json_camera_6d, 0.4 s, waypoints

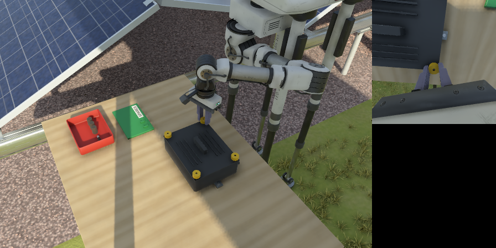R 65 -18 1197, 0 71 70, -73 -47 49, 23. Base. Camera 914, 0 -71 -70
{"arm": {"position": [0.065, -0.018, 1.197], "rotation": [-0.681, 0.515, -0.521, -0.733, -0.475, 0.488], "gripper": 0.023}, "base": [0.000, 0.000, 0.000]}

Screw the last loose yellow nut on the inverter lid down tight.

{"arm": {"position": [0.065, -0.018, 1.196], "rotation": [-0.699, 0.503, -0.509, -0.715, -0.488, 0.501], "gripper": 0.038}, "base": [0.000, 0.000, 0.000]}
